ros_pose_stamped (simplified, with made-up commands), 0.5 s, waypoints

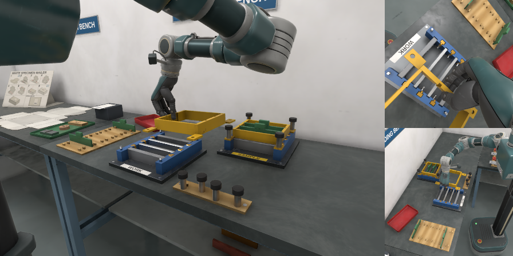R 461 -94 151, -11 -40 -91, 22 89 -41, 5, tips 16 36 124, 21 57 125, 4 56 125, -13 51 122, -28 53 109. Base. Camera -244 -347 347, 92 24 -30, 24 -97 -3
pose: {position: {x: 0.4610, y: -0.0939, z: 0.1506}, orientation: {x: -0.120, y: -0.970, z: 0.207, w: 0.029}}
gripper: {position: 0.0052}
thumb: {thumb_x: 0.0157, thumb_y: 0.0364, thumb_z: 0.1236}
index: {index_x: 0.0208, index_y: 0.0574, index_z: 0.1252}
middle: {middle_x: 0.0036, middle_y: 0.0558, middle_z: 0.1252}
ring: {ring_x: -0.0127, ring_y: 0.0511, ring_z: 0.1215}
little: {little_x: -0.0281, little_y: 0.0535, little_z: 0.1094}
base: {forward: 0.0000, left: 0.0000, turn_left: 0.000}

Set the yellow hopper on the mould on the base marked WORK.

pose: {position: {x: 0.4802, y: 0.0157, z: 0.1245}, orientation: {x: -0.110, y: -0.971, z: 0.212, w: 0.028}}
gripper: {position: 0.0000}
thumb: {thumb_x: 0.0156, thumb_y: 0.0724, thumb_z: 0.1046}
index: {index_x: 0.0196, index_y: 0.0348, index_z: 0.1144}
middle: {middle_x: 0.0046, middle_y: 0.0446, middle_z: 0.1199}
ring: {ring_x: -0.0119, ring_y: 0.0475, ring_z: 0.1200}
little: {little_x: -0.0279, little_y: 0.0541, little_z: 0.1094}
base: {forward: 0.0000, left: 0.0001, turn_left: 0.000}
